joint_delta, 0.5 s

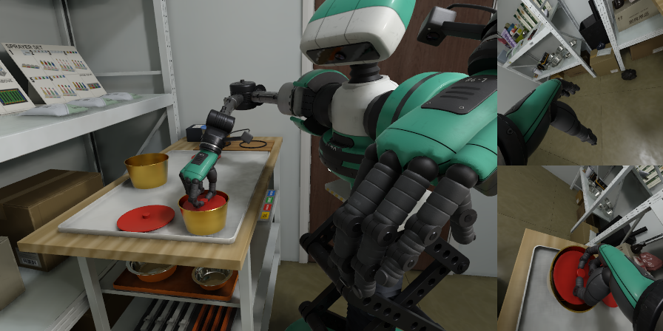R joints 105 61 -100 130 66 -55 40, 446 -98 66, -1 -2 -100, 80 60 -2, 7, tips 15 31 107, 22 61 108, 6 45 62, -10 43 56, -22 42 51. L joints -16 70 73 120 87 -103 11, 350 459 268, 0 0 -100, -100 0 0, 96, tips 15 12 123, 21 -106 124, 4 -106 125, -13 -107 122, -28 -104 102. Torso joints 210. Base. Camera 528 629 414, -26 -91 -32, -96 29 -4

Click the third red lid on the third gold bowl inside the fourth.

R498500499498500501498509t499493501i499508500m500499502r500499501l500499501 B500500500
